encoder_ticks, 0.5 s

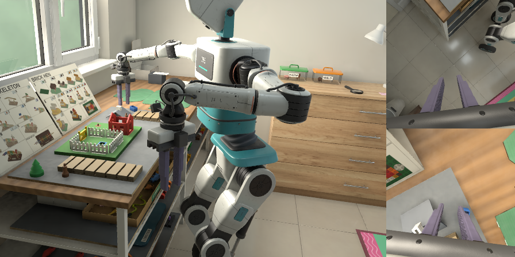R joints 72 79 -86 52 -84 78 36, 375 -695 58, -1 0 -100, -90 -44 0, 37. L joints 77 85 -74 106 90 -94 -41, 380 460 160, 0 0 -100, -88 -47 1, 34. Torso joints 340. Base. Camera 598 1315 641, -29 -90 -34, -96 29 5
2869,2944,1070,2637,1090,2932,2456,37,2929,3020,1205,3258,3075,982,1580,34,340,0,0,2048

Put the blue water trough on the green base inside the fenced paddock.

2851,3028,1070,2749,1098,2911,2479,37,2929,3021,1205,3259,3075,982,1580,34,340,0,0,2048
